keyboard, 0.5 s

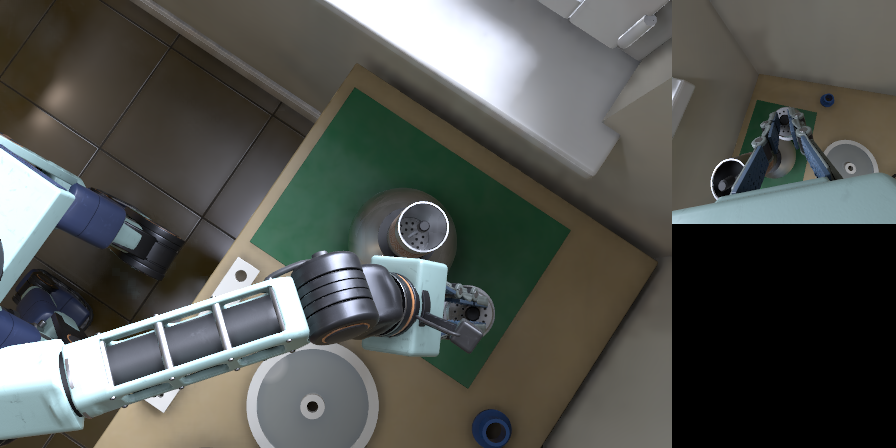R 167 1016 -19, 57 82 -6, -11 0 -99, 17. Base. Camera 1345, 1 100 8, 100 -1 0

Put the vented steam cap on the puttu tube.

> a25 r99 w43 q3 x9
